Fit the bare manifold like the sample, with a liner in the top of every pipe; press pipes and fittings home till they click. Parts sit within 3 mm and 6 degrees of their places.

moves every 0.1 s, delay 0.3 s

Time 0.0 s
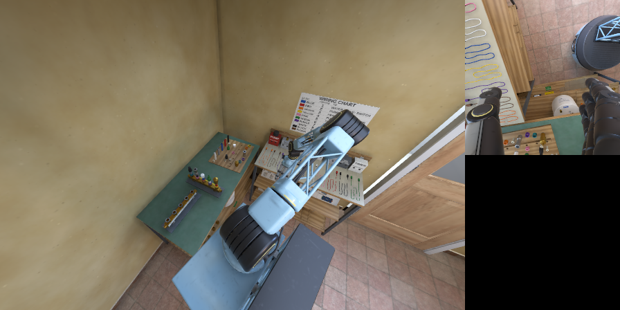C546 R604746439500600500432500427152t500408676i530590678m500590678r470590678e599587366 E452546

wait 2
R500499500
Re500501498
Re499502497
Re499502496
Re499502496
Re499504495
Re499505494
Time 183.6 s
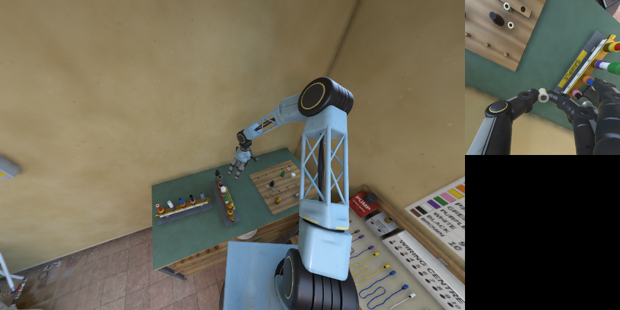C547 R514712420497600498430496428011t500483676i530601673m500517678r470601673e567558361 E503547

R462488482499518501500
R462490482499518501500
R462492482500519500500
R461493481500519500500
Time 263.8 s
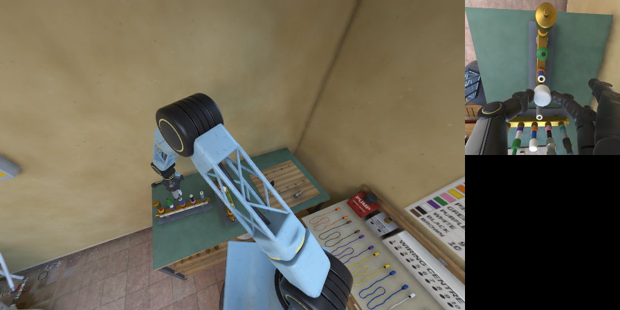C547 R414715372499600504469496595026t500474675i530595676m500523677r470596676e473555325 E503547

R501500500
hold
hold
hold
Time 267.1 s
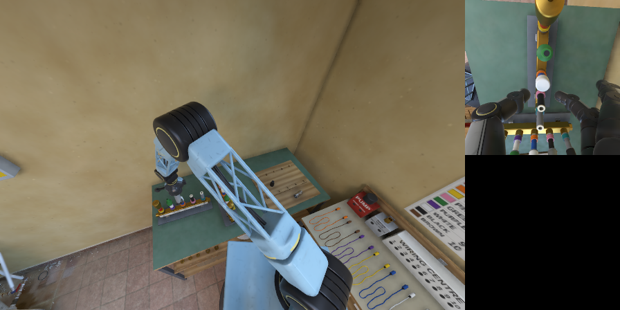C547 R417720372499600505469494595050t500463676i530609669m500535678r470609669e470559327 E503547

R563483510499497499500i500505496r500506495
R565491510
R566496510500498499500
R566499509500498499500i500501499
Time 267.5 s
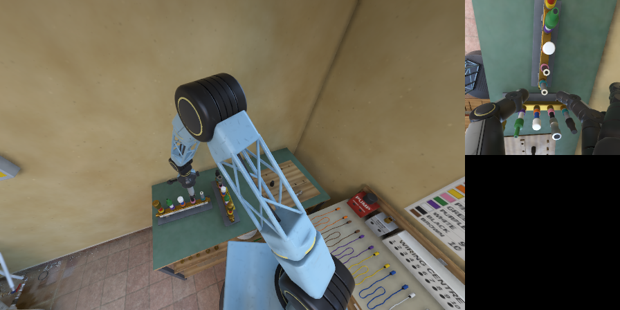C547 R439706375498600506465494594052t500461676i530622659m500537678r470622659e486542325 E503547

R566502509499498500500
R566504510499498500500
R566507510500497499500
R565508509500498499500
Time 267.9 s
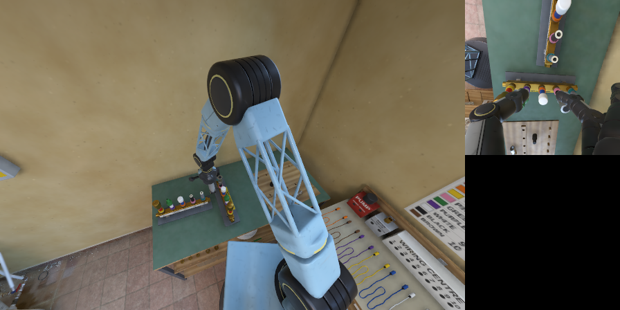C547 R467705379498600506462494592052t500461676i530624657m500537678r470625657e503535329 E503547

R564509509500498500500
R566510510500498500500
R566512510500498500500
R564513509500498499500
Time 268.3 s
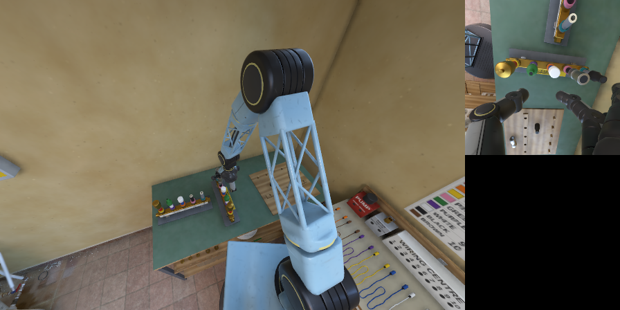C547 R495707383498600505459494591052t500461676i530624657m500537678r470625657e520533335 E503547

R564513509500498499500
R564513509500498500500
R565513509500498500500
R565513509500498500500
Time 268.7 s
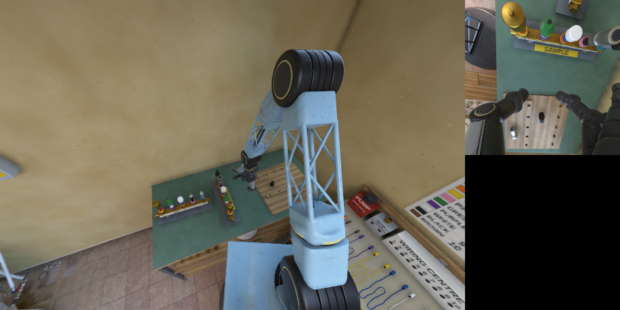C547 R523713387498600505455495589052t500461676i530624657m500537678r470625657e538535342 E503547

R564513510500498500500
R564513510500498499500
R564513509500498499500
R563514509500498500500
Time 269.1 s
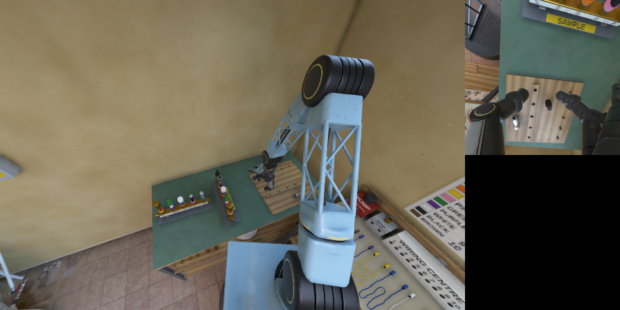C547 R551718391497600505452494588052t500461676i530624657m500537678r470625657e559539347 E503547

R565514509500498500500
R565516509500498500500
R562518509501497500500
R561521508
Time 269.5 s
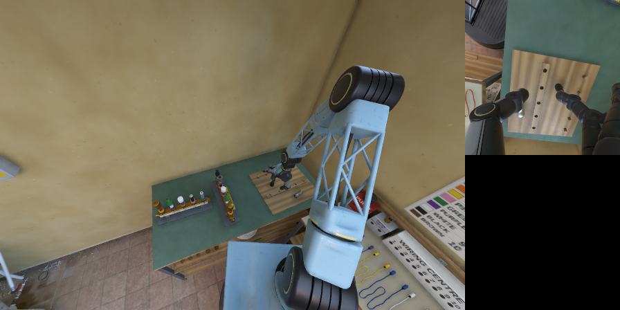C547 R578724394497600504450495586052t500461676i530624657m500537678r470625657e582546348 E503547

R561524509501498500500
R558529509500498500500e545535496
R553533507500498499500e540538498
R541535506e530537501
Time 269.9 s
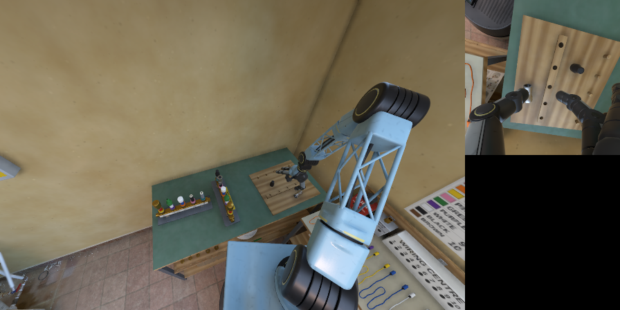C547 R605733398497600504446495584052t500461676i530624657m500537678r470625657e603556346 E503547

R529534504501499499500e520534505
R516529502e510526507
R506521501e503518508
R501511501e499509506
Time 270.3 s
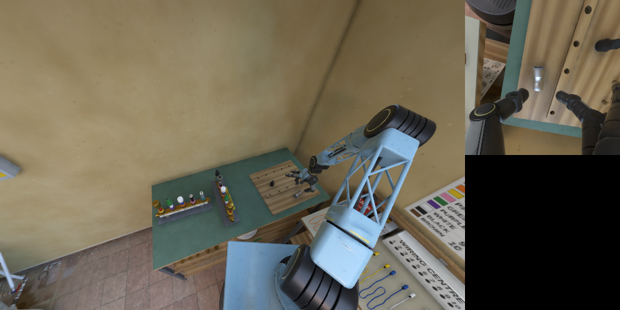C547 R625747401496600504444495583052t500461676i530624657m500537678r470625657e621572345 E503547

Re497501503
hold
hold
hold
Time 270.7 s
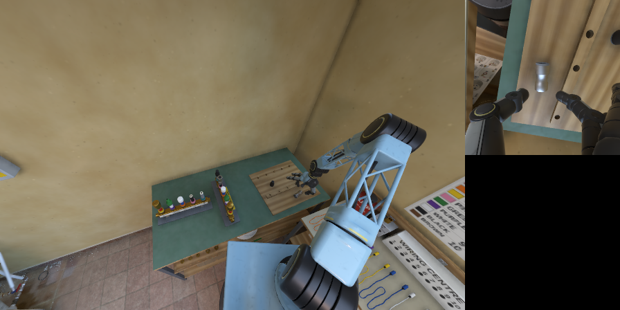C547 R628755402497600504444495583052t500461676i530624657m500537678r470625657e625581347 E503547

R500512500t500501500m500499500
R500524500500501500500t500500501m500500501
R500527500t500508499i500498502m500488498r500499501
R501521501t500501500i500501500m500499500r500500499
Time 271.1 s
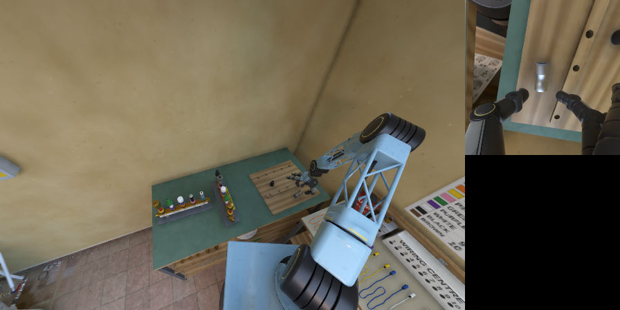C547 R628755402497600504444495583052t500461676i530624657m500537678r470625657e624581348 E503547

R500512499t500501500m500499500
Rt500500501m500502501
Rt500501500r500503497
Rr500503497
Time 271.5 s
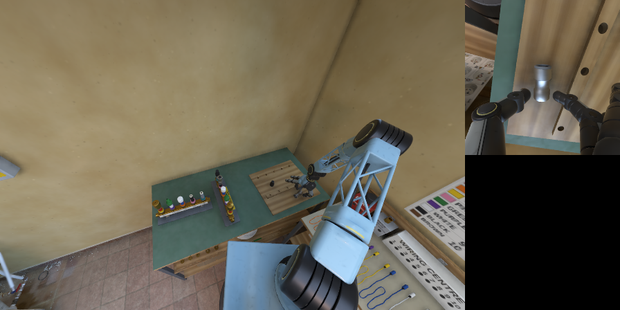C547 R628765402497600504445495583043t500465676i530625657m500531677r470623659e625589351 E503547

R500500500r500503497
R500502500
R500505500r500503497
R500505500r500503497
Rr500503497
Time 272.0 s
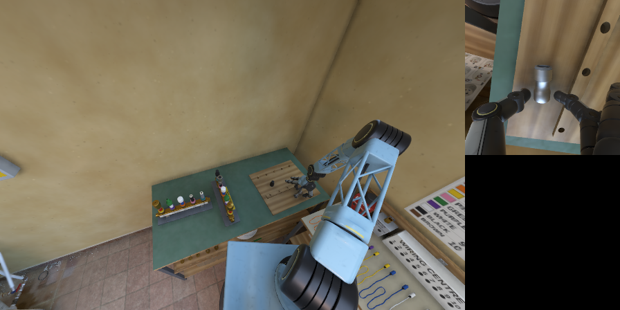C547 R628765401497600504445495583044t500465676i530623658m500532678r470619662e625590351 E503547

R500500500r500504497
hold
hold
Rr500505496
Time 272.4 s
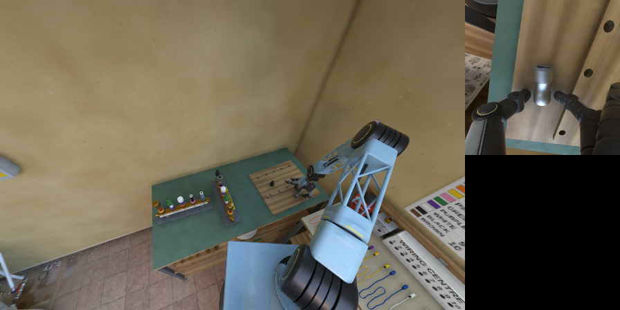C547 R628767401497600504445495583044t500465676i530623658m500532678r470616664e625591352 E503547

Rr500505496
hold
hold
Rt500502500m500498500
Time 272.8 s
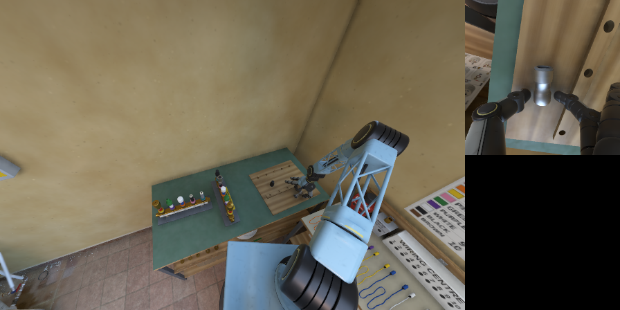C547 R628767401497600504445495583044t500465676i530623658m500532678r470621660e625591352 E503547

Rt500505500m500495500r500502498
hold
Rt500505500m500495500
Rt500504500m500495500
Rt500504500m500495500
Rt500504500m500495500
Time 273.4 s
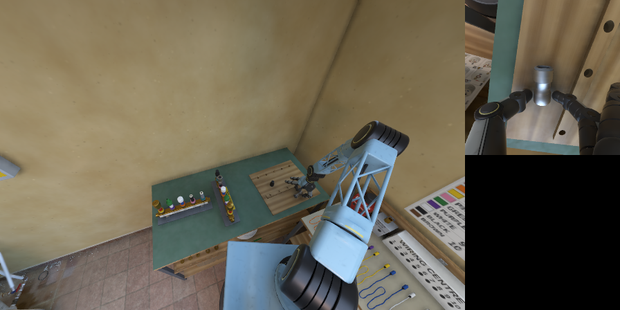C547 R628767401497600504445495583036t500469676i530623658m500528678r470622659e625591352 E503547

Rt500501500i500501499m500499500
Rr500501499
Rt500499500i500499500m500499499
Rr500501499
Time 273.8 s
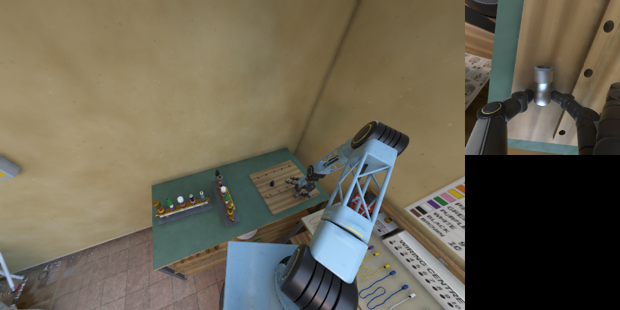C547 R628767401497600504445495583029t500472676i530623658m500525678r470622659e625591352 E503547

Rr500501499
hold
Rt500501500
R500498500i500505496
R499496499
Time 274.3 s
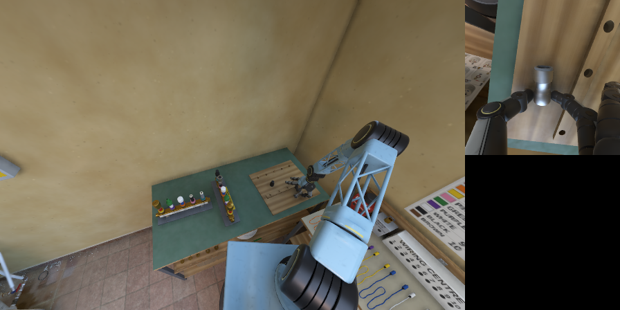C547 R628767401497600504445495583031t500471676i530617663m500525678r470620661e625591352 E503547

R497492498
R496490497
R494488496m500499500
R491487494m500499500
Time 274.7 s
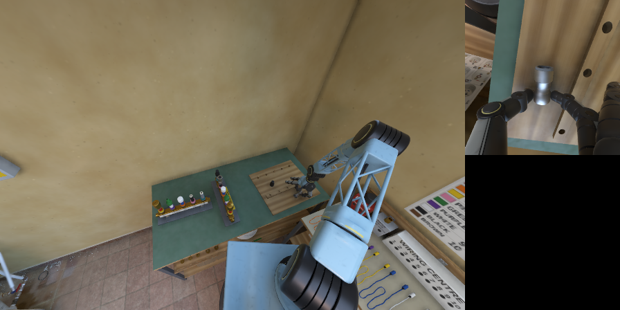C547 R628766401497600504445495583031t500471676i530620661m500525678r470620662e624591352 E503547

R490488494t500502500i500503497r500505495
R493494495t500505500m500496500
Rt500505500
Rt500505500m500496500
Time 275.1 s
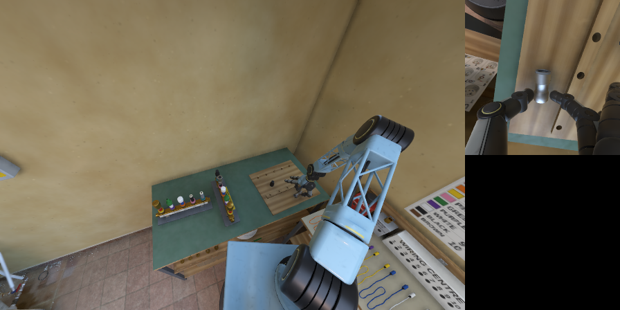C547 R625761399497600505444495583029t500472676i530622660m500524678r470620662e622585351 E503547

R500500500t500505500m500496500
Rt500498500i500504496m500503500r500505496
Rt500493500m500507500
Rt500489500m500511500
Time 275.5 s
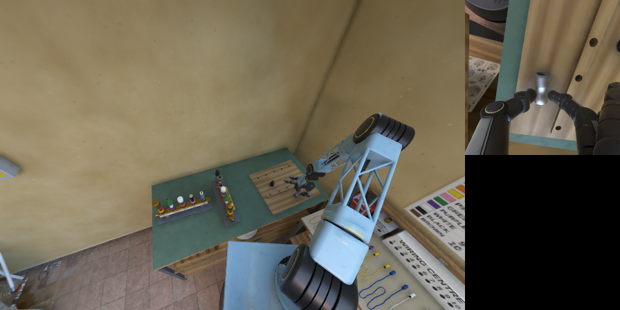C547 R624760399497600504444495583020t500477676i530622660m500520678r470619662e621583351 E503547

Rt500489500i500505496m500510501r500504496
hold
Ri500503497m500504500
Rr500504496
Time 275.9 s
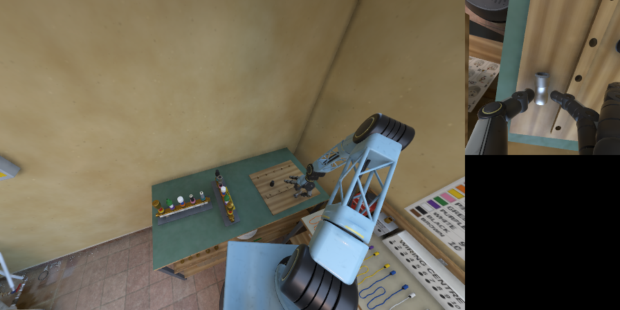C547 R624760399497600504444495583033t500471676i530622660m500527678r470623659e621583351 E503547

hold
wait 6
R507507504500501500500
R514514508500502500500
R512519508
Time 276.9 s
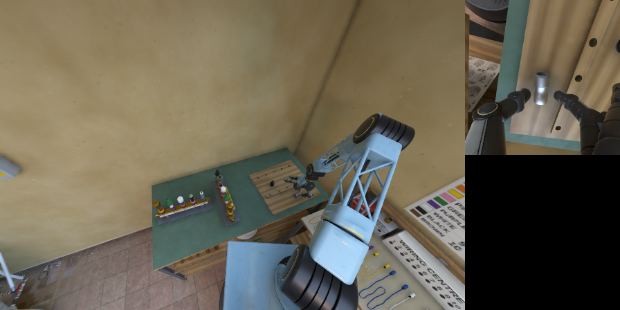C547 R624760399497600504444495583044t500465676i530625656m500533678r470622659e621583351 E503547

R505519504500501500500
R501511501
R500503501500500499500
hold
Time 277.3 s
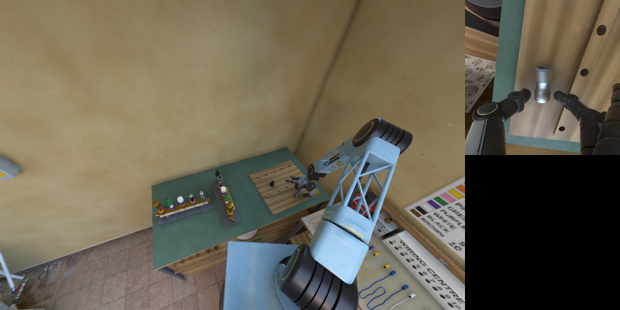C547 R628765401497600504446495584044t500465676i530625656m500533678r470622659e624589351 E503547

R500501500
hold
hold
Rt500503500m500497500r500503497
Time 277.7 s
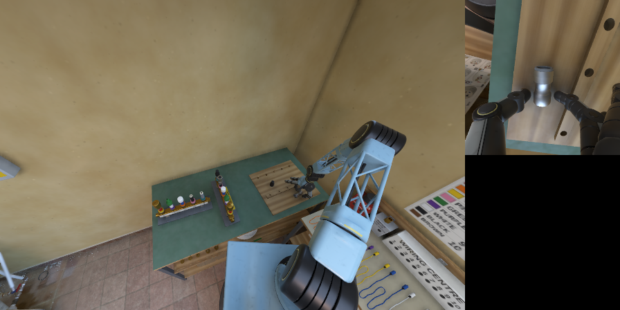C547 R628768401498600503446496584044t500465676i530625656m500533678r470622659e623592353 E503547

Rt500505500m500495500
hold
Rt500505500m500495500r500503497
Rt500505500m500495500
Rt500506500m500495500
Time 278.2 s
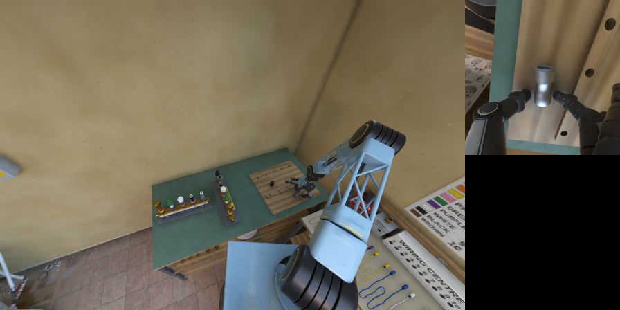C547 R628768401498600503446496584040t500467676i530625656m500529678r470621660e623592353 E503547

Rm500501500
Rt500506500m500502500
Rt500507499
hold
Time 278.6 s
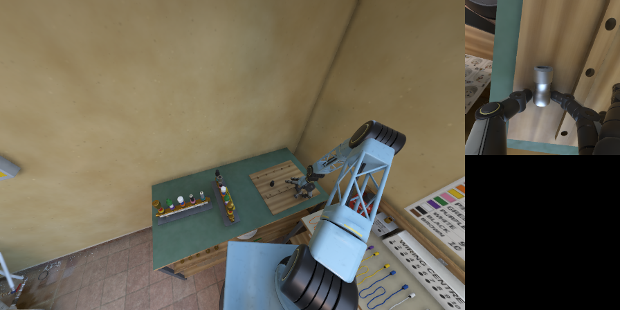C547 R629767401498600503446496584032t500469676i530625656m500524678r470621661e623592353 E503547

Rt500507499
hold
Rt500506500
Rt500503499i500498502m500496499r500503497
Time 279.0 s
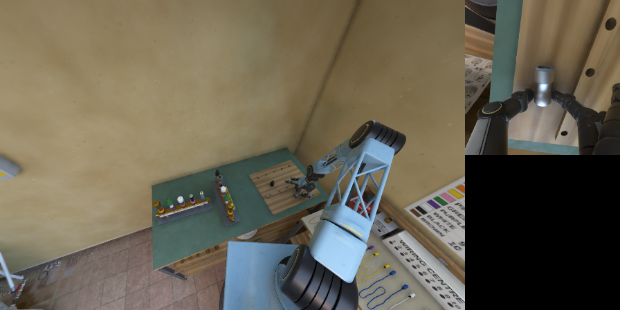C547 R629768401498600503446497584032t500472676i530625656m500527678r470621661e623592353 E503547

Rt500504498i500493506m500493498r500499500
Rr500497502
Rt500505498i500492506r500497502
Rt500505499i500492506r500499500
